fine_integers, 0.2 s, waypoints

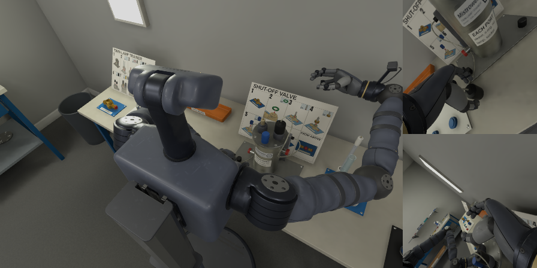R 584 -201 486, -56 83 -5, 83 56 0, 44, tips 15 17 124, 23 76 125, 6 76 125, -10 40 66, -22 39 60. L 361 54 53, 0 0 -100, -98 19 0, 53, tips 15 -13 124, 24 -81 125, 7 -81 125, -10 -40 70, -22 -39 60. Base. Camera -184 -274 1034, 51 43 -75, 53 -84 -12
58383,-20083,48632,-7888,-14756,-7482,4420,1489,1719,12424,2327,7640,12515,608,7639,12531,-976,4004,6606,-2164,3914,5964,36129,5361,5268,-19986,24192,-36,5317,1510,-1282,12413,2390,-8093,12535,654,-8105,12515,-984,-4028,6960,-2152,-3946,5960,0,0,0

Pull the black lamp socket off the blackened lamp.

57831,-19127,48341,-8515,-16124,-6968,4433,1550,1754,12423,2332,7660,12518,605,7659,12536,-977,4006,6614,-2146,3915,5974,36149,5392,10470,-19970,24190,-30,5304,1529,-1314,12412,2405,-8075,12516,665,-8116,12490,-984,-4028,6660,-2180,-3970,5891,-7,0,-10
